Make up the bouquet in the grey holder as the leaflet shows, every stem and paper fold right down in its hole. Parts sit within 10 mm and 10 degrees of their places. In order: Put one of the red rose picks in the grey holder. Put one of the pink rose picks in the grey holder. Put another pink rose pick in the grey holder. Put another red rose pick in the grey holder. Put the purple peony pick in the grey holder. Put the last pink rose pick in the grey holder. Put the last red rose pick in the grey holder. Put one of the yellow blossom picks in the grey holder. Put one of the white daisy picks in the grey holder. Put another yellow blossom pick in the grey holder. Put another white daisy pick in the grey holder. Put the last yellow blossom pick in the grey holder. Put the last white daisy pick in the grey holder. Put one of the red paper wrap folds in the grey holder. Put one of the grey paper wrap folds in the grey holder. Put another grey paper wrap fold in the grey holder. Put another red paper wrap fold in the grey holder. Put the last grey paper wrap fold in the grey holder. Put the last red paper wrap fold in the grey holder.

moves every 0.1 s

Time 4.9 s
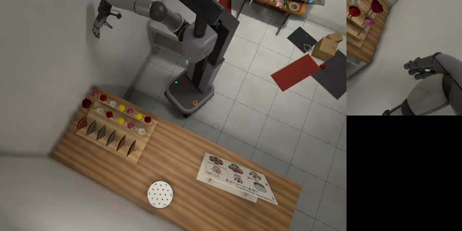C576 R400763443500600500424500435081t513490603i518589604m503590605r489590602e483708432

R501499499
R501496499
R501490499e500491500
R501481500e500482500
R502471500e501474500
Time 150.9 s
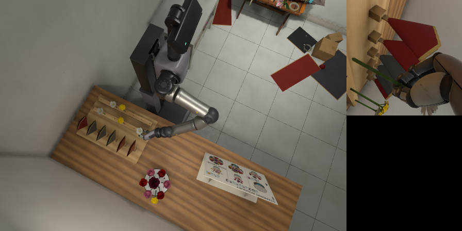C576 R450823303427541554438493422000t512538603i518544605m503543605r489541602e550756314

R501489501t501506498i499495498m500498499e499489498
R502478501t502508497i499494498
R505465501t502510496i499493497m500497499
R510454499
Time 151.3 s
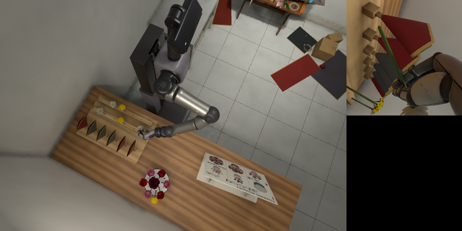C576 R450818303427541554438493422000t512538603i518544605m503543605r489542602e551751315

R518446494t502510496
R525443488t502511495i499492497m501497498
R531444478501498501500t503513494i499491496m501496498
R533448468502495501500
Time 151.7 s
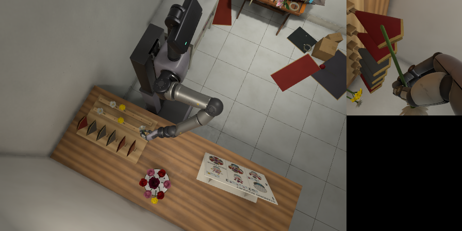C576 R457801300426541554439493421000t512539603i517544605m503542605r489542602e550730320

R533454458502492502500e486450519
R532459451502491502500e487463513
R530464445503489503500e489475507
R527467442503486503500e492485503
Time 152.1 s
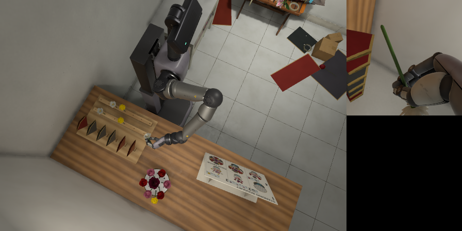C576 R467787285421539548446494416000t512540603i517544605m503542605r489542602e546716325

R525470439504484504500e494492498
R523472439504481505500e496496496
R522475438505479506500
R522477439506478506500
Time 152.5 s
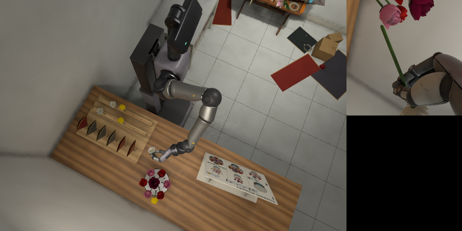C576 R475779265412533533464497407000t512540603i517544605m503542605r489542602e544714324

R522480440507477506500
R523482441507476507500
R523485443507476507500
R524487442507476507500
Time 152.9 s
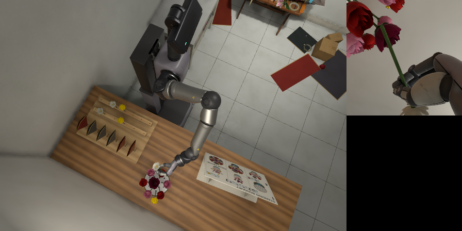C576 R481772245404524513488502401000t512540603i517544605m503542605r489542602e544716321

R526490441508477507500
R527494440508478508500
R527500440508479507500e490514473
R525508443508481507500e489518471
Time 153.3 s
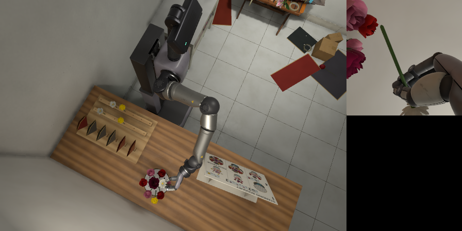C576 R490770225402516491511511401000t512540603i517544605m503542605r489542602e542719315

R521520451507484505500e491524471
R516532462505486505500e496532475
R510545476504488504500e503539482
R504553488504489503500e508545489
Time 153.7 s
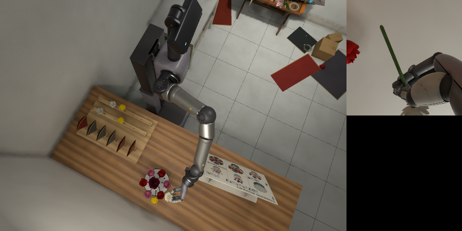C576 R496778211403512477525519405000t512540603i517544605m503542605r489542602e540728306

R499554498504491502500
R496550504503493502500
R494542506502495501500
R494534507
